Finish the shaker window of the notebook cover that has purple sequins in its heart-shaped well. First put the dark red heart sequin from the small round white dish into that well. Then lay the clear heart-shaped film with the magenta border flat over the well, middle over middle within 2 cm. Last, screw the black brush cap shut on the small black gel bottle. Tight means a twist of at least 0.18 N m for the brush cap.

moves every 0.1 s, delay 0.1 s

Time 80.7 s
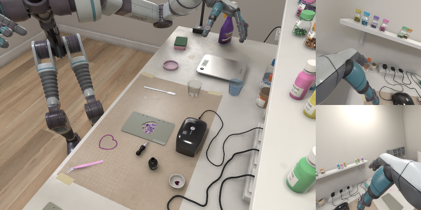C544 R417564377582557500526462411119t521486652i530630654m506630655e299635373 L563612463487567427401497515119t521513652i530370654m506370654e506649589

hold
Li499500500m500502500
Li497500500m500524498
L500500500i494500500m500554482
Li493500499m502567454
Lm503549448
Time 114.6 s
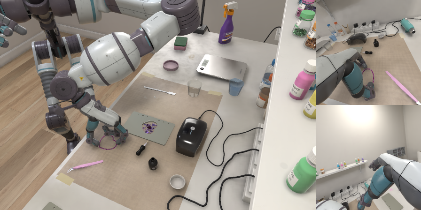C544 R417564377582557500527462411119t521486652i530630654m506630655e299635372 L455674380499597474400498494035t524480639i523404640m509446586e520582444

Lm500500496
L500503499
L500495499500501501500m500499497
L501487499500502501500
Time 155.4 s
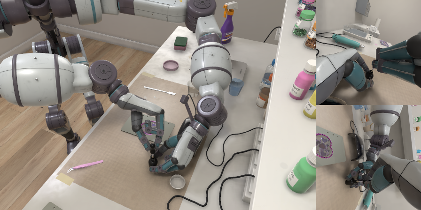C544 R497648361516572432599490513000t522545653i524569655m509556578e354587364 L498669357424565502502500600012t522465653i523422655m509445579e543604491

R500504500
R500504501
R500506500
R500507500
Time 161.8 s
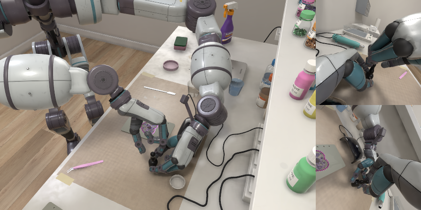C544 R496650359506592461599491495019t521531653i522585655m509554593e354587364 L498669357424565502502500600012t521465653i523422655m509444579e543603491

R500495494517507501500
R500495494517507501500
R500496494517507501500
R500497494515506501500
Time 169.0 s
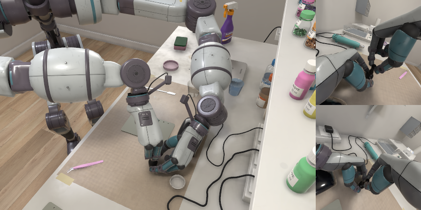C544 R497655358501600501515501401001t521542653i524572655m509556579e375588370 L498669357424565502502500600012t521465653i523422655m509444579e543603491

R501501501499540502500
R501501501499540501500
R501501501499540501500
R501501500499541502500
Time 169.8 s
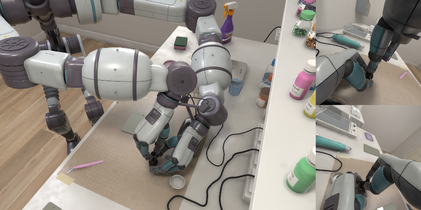C544 R497655358501600501417501444001t520542652i524572655m509556579e406594389 L498669357424565502502500600012t521465653i523422655m509444579e543603491

R502499499499526501500t505518494
R501500499499511501500
R500500499
hold
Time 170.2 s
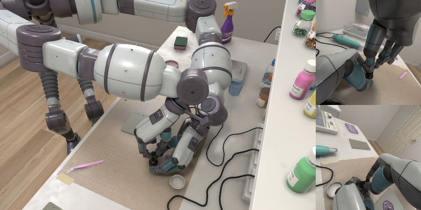C544 R497655358499600500404499472001t520542652i524572655m509556579e417590401 L498669357424565502502500600012t521465653i523422655m509444579e543603491

Rt504515496i502486495e501495502
Rt502506499i501495499
Rt500499500i500501500
hold
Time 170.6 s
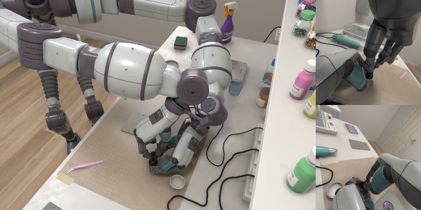C544 R497655358499600500404499472002t520542653i524573655m509556579e417588401 L498669357424565502502500600012t521465653i523422655m509444579e543603491

Rt500499500
Ri500501500
Rt501498500i500502500
Rt501496500i499505500
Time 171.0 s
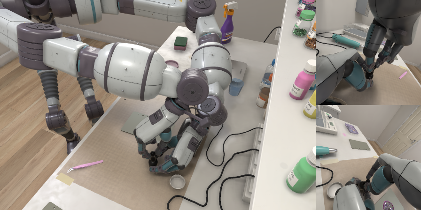C544 R497655358499600500404499472005t520540653i524575655m509556579e417588401 L498669357424565502502500600012t521465653i523422655m509444579e543603491

Rt501496499i500503499
Rt500498500i499503500m500500502
Ri499502500m500499508
Rt500500501m500498509
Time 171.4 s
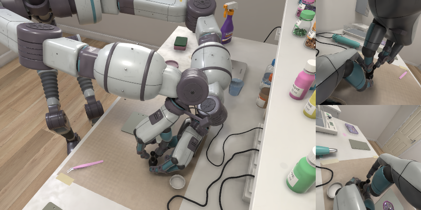C544 R497655358499600500404499472011t521536652i524579655m509555580e417588401 L498669357424565502502500600012t521465653i523422655m509444579e543603491

R500500500500499500500t501500500i500501500m500500506
R500501500501491500500t501500500m500500503e490499490
R500501500501480500500m500500503e479500478
R499501499500465499500m499500503e465496465
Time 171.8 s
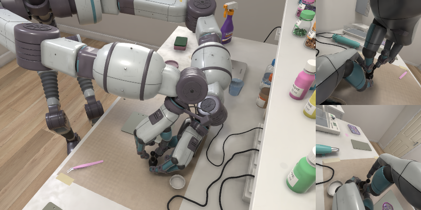C544 R497655358499600500407500464011t521536653i523580655m509554587e416588400 L498669357424565502502500600012t521465653i523422655m509444579e543603491

R499500499500453499500m499500503e455496459
R499499499500445499500m500500503e447497457
R499501501501441499500m500500503e442507457
R499500500501439499500e438511459
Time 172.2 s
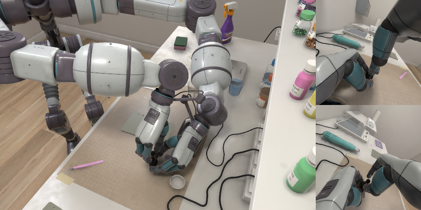C544 R497655358500600500449499414010t521536653i523580655m509554591e400587385 L498669358424565502502500600012t521465653i523422655m509444579e543603491

R499500499501438499500
R499501499501438499500
R500500499501440498500
R500500499502445498500
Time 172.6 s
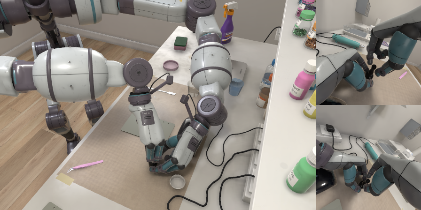C544 R497655358499600499533500406011t521536653i523580655m508554593e377588371 L498669357424565502502500600012t521465653i523422655m509444579e543603491

R499501498502452498500
R500501499502456498500e471496491
R500501499502459498500
R501498498502462498500e486502496
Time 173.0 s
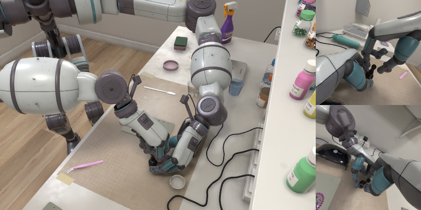C544 R497655358500600499585500447011t521536653i523580655m508554593e361589365 L498669357424565502502500600012t521465653i523422655m509444579e543603491

R500501498502473498500e492506497
R501501498501487499500
hold
hold
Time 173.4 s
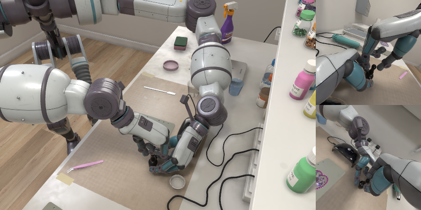C544 R497655357501600500597499476011t521536653i523580655m508554593e357589364 L498669357424565502502500600012t521465653i523422655m509444579e543604491

hold
hold
hold
R500501500
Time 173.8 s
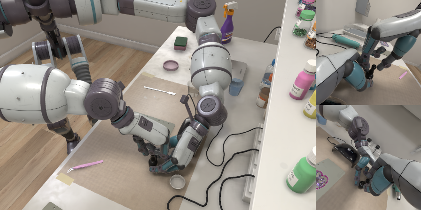C544 R497655357501600500597499476011t521536653i523580655m508554593e357589364 L498669357424565502502500600012t521465653i523422655m509444579e543604491

hold
hold
hold
Rt500501500i500499500
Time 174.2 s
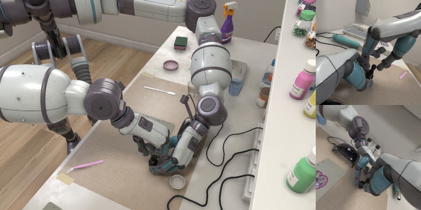C544 R497655357501600500597499476011t521536653i523580655m508554593e357589364 L498669357424565502502500600012t521465653i523422655m509444579e543604491

Rt500504500i500496500
hold
Ri500496500
Rt500503500i501496500
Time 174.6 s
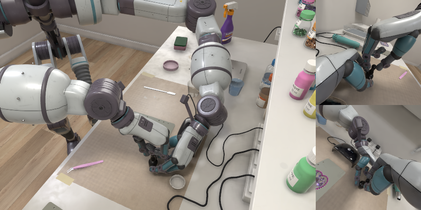C544 R497655357501600500597499476006t521539653i524577655m508554593e357589364 L498669357424565502502500600012t521465653i523422655m509444579e543604491

Rt500503500i501496500
Rt500503500i501495500
Rt500503499i500496499
Rt501510497i501489496m500500497
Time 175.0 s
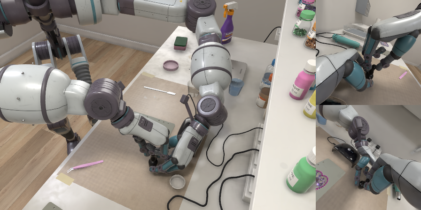C544 R497655357501600500597499476003t522541653i524574655m508554593e357589364 L498669357424565502502500600012t521465653i523422655m509444579e543604491

Rt502518494i503483493m500499496
Rt502519494i503482493
Rt502519494m500500496
Rm500500496
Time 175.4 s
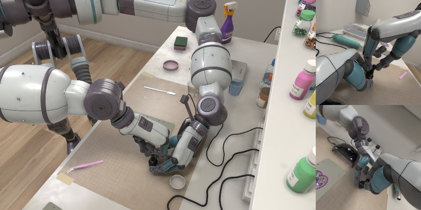C544 R497655357501600500597499476000t521542653i524572654m508553589e357589364 L498669357424565502502500600012t521465653i524422655m509444579e543604491

Rm500500496
Rm500500496
hold
Rm500500496
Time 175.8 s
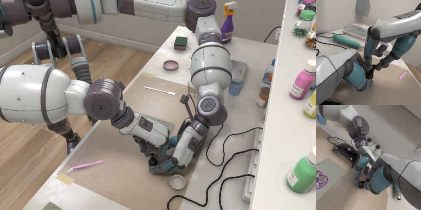C544 R497655357501600500597499476000t521542653i524572654m509554584e357589364 L498669357424565502502500600012t521465653i524422655m509444579e543604491

R500499500
Rm500501497
hold
hold
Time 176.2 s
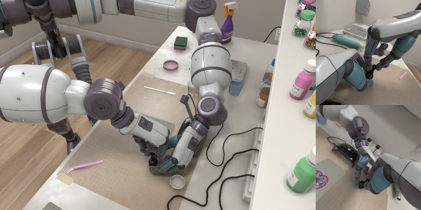C544 R497655357501600500597499476001t521542653i524572654m509554580e357589364 L498669357424565502502500600012t521465653i524422655m509444579e543604491

R500499500500502500500m500501498
R500499500500512500500
R499500500500522500500
R499499501500531500500
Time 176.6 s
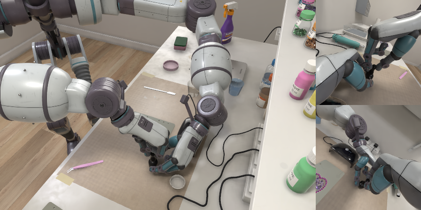C544 R497655357501600501594499466001t521542653i524572654m509556579e357588364 L498669357424565502502500600012t521465653i524422655m509444579e543604491

R500499500500537500500
R500499500500539500500
R500499500499540501500
R500499500499540501500
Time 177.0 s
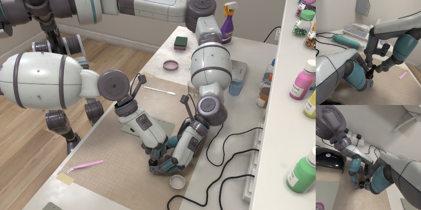C544 R497655357502600502566500424001t521542653i524572654m509556578e362583366 L498669357424565502502500600012t521465653i524422655m509444579e543604491

R500499501499540501500
R500500500500540501500 Lt504472491
R500499500500541502500
R500499501500541502500
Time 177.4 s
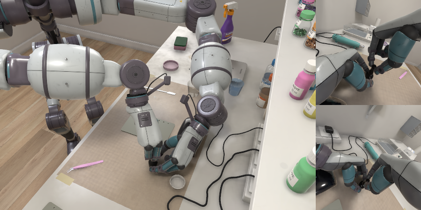C544 R497655358503600502515501401001t521542653i524572654m509556578e375581371 L498669357424565502502500600012t521465653i524422655m509444579e543604491

R500500501499540502500
R500500501499540502500
R501500501500540502500t504519494i503483494
R501500501500540502500
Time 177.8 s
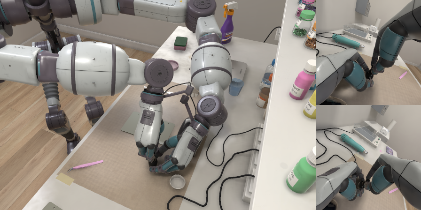C544 R497655358503600501459502409001t521542653i524572654m509556578e390584379 L498669357424565502502500600012t522465653i524422655m509444579e543604491

R501501501500540502500
R501501501500541501500
R501502501500541501500
R500503501501538502500
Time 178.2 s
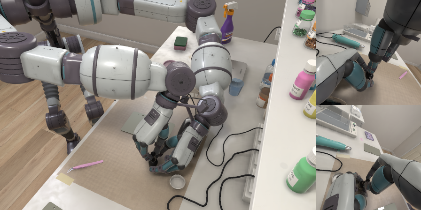C544 R497656358503600500416502445001t521542653i524572654m509556578e405590389 L498669357424565502502500600012t522465653i524422655m509444579e543604491

R500502501501525501500
R501501500500511501500
hold
R500501500 L500500500
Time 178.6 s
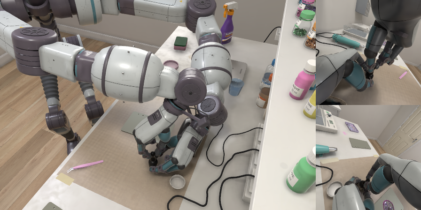C544 R497656359501600501404501472001t521543653i524572654m509556578e415591398 L498669357424565502502500600012t522465653i524422655m509444579e543604491

R500501500500500500500
hold
hold
Rt503515495i502486495e501496502
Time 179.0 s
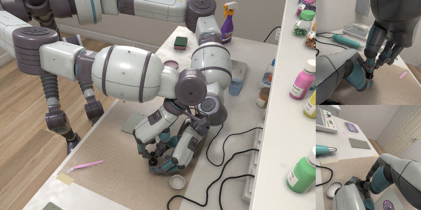C544 R497656359501600500404501472001t521543653i524572654m509556578e415590399 L498669357424565502502500600012t522465653i524422655m509444579e543604491

Rt501506498i501495498
Rt500499500i500501500
hold
Rt500499500
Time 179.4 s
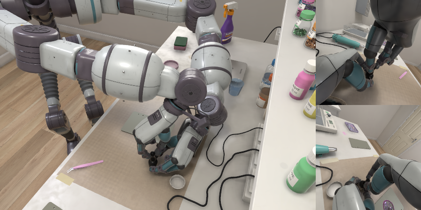C544 R497656359501600500404501472003t521541653i524574655m509556578e416589399 L498669358424565502502500600012t522465653i524422655m509444579e543603491

Ri500501500
Rt501498500i500502500
Rt501496500i500505500
Rt501495500
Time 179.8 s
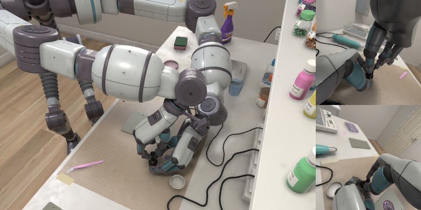C544 R497656359501600501404501472006t521539653i524575655m509556578e416589399 L498669357424565502502500600012t522465653i524422655m509444579e543603491

Rt500497500i499503500m500500502
Rm500499507
Ri499501500
R500500500500499500500m500499505
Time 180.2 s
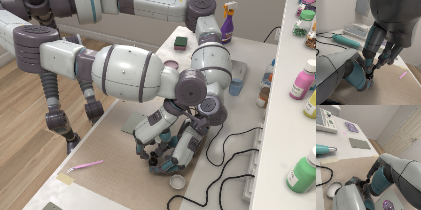C544 R497656359501600501404501472011t521536653i523579655m509555582e416589399 L498669357424565502502500600012t522465653i524422655m509444579e543603491

R500500500500490500500m500498506e491500490
R500500500500479500500
R499500499501464500500m500499504e468494470
R499499499501452500500m500500503e458493463
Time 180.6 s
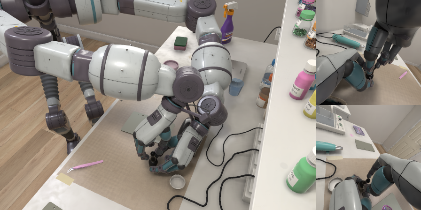C544 R497656359501600501411501454010t521536653i523580655m509553589e412589396 L498669357424565502502500600012t522465653i524422655m509444579e543603491

R499499499501443499500m500501502e446499457
R500499500501439499500m500501502e440508457
R500499500501438499500e437513460
R500500500501438499500m500501502e438515465
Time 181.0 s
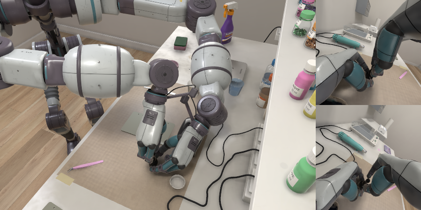C544 R497656358499600502472501404011t521536653i523580655m509553592e393588380 L498669358424565502502500600012t522465653i524422655m509444579e543604491

R500500499501439498500m500501501
R500500499501441498500
R500499499501445498500
R500499499502449498500
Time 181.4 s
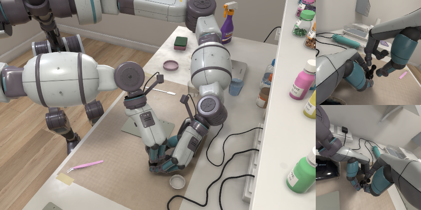C544 R497655358498600500553501415011t521536653i523580655m509554593e371591369 L498669357424565502502500600012t522465653i524422655m509444579e543603491

R500500499502452498500e472497491
R501500498502457498500
R501498498502464498500e489499497
R500500499502478499500
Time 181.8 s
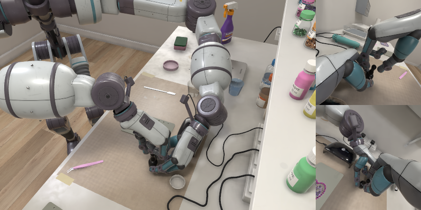C544 R497655358498600499593501464011t521536653i523580655m509554593e359591365 L498669358424565502502500600012t521465653i524422655m509444579e543603491

hold
R501501500
hold
Rt500501500i500499500
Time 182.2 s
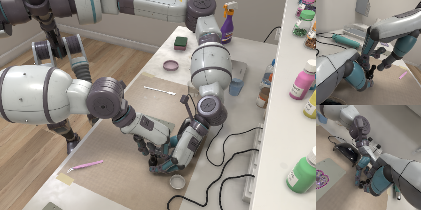C544 R497655358499600500597501476011t521536653i523580655m509554593e358592365 L498669357424565502502500600012t521465653i524422655m509444579e543603491

Rt500504500i500496500
R500500500 L500500500
Ri501496500
Rt500503500i501495500
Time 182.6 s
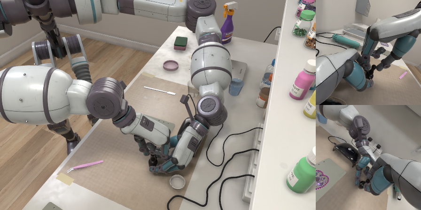C544 R497655358499600500597501476006t521539653i524577655m509554593e358592365 L498669357424565502502500600012t522465653i524422655m509444579e543603491

Rt500503500
Ri500496500
Ri500497499
Rt501509497i502490496m500500497
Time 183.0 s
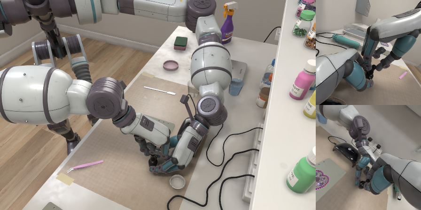C544 R497655358499600500597501476003t521540653i524573655m509554593e358592365 L498669357424565502502500600012t522465653i524422655m509444579e543603491

Rt502517495i503483494m500499496
Rt502519494i503482494
Ri503482494m500500496
Rm500500496
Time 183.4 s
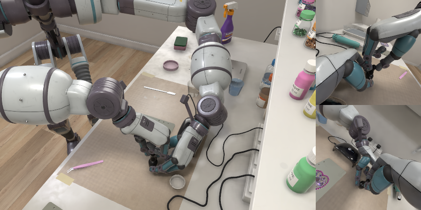C544 R497655358499600500597501476000t521542653i524572655m509553589e358592365 L498669357424565502502500600012t522465653i524422655m509444579e543603491

Ri503482493m500500496
Rm500500496
R500500500500502500500
R500500500500511500500m500500496
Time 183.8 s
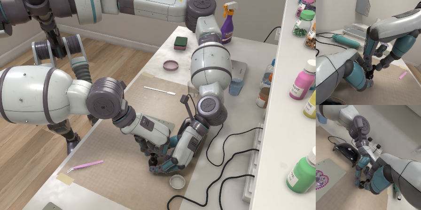C544 R498655358499600500597501476001t521542653i525571655m509554584e358592365 L498669357424565502502500600012t522465653i524422655m509444579e543603491

R499501500500522501500
R499500500499532501500m500501497
R499500500499537500500
R499500500499539500500
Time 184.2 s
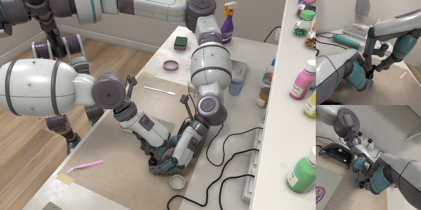C544 R497655358499600501584502445001t520542653i525571654m509554580e360588365 L497669357424565502502500600012t521465653i524422655m509444579e543603491

R499500500498540501500t504519494m500501499
R500500500498540501500
R500500500498540501500
R500500500499541501500
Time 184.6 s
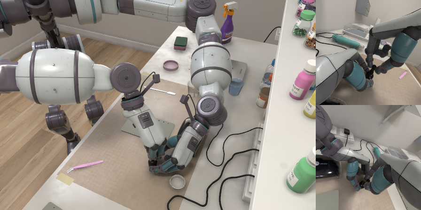C544 R497655358500600501542501409001t520542653i525571654m509556579e369584368 L498669357424565502502500600012t522465653i524422655m509444579e543603491

R499500501499541502500
R500500501498541502500
R500501501498540502500
R500501501499540502500
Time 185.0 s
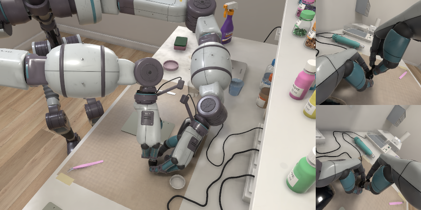C544 R497655358501600501487501401001t521542653i525571654m509556579e384585375 L498669357424565502502500600012t521465653i524422655m509444579e543603491

R500501501499540502500
R500501501499541502500
R501501501499541502500
R500502501499540501500t505519494i502483494
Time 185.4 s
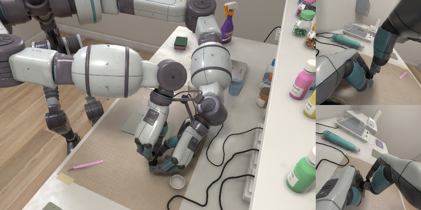C544 R497656358500600501435501424001t521542653i525571654m509556579e399589384 L498669357424565502502500600012t522465653i524422655m509444579e543603491

R500502502499540501500
R499502502500539502500
R501501501500526501500
R501501500500511501500
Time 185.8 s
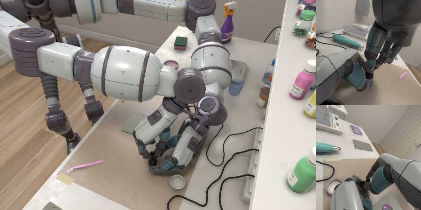C544 R496656359499600501405500468001t522542653i524572655m509556579e414591397 L497669358424565502502500600012t521465653i524422655m509444579e543603491

R499502499
hold
R500501501t503515495i503486495e501495501
Rt501506498i501495498e500494501
